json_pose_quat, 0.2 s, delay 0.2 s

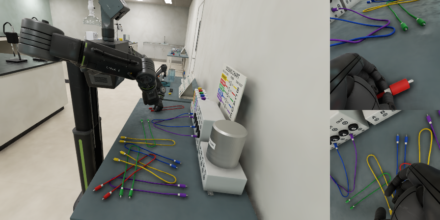R 328 -253 364, -24 92 -32, 43 -19 -88, 11, tips 14 23 91, 15 56 92, 5 37 62, -8 34 55, -18 33 50. L 294 365 -1, -40 -20 -89, -46 89 0, 0, tips 15 -31 91, 16 -45 93, 5 -36 63, -8 -34 56, -18 -33 50. Base. Camera 405 -978 628, -1 91 -41, 99 6 9
{"right": {"position": [0.328, -0.253, 0.364], "rotation": [0.583, -0.772, -0.250, -0.034], "gripper": 0.011, "thumb": [0.014, 0.023, 0.091], "index": [0.015, 0.056, 0.092], "middle": [0.005, 0.037, 0.062], "ring": [-0.008, 0.034, 0.055], "little": [-0.018, 0.033, 0.050]}, "left": {"position": [0.294, 0.365, -0.001], "rotation": [0.227, 0.229, -0.945, 0.053], "gripper": 0.000, "thumb": [0.015, -0.031, 0.091], "index": [0.016, -0.045, 0.093], "middle": [0.005, -0.036, 0.063], "ring": [-0.008, -0.034, 0.056], "little": [-0.018, -0.033, 0.050]}, "base": [0.000, 0.000, 0.000]}

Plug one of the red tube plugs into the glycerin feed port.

{"right": {"thumb": [0.015, 0.023, 0.090], "index": [0.015, 0.055, 0.092], "ring": [-0.009, 0.034, 0.055], "little": [-0.018, 0.033, 0.051]}, "left": {"position": [0.294, 0.365, -0.002], "thumb": [0.016, -0.044, 0.083], "index": [0.018, -0.032, 0.083], "middle": [0.005, -0.036, 0.060], "ring": [-0.008, -0.034, 0.052], "little": [-0.017, -0.033, 0.048]}}
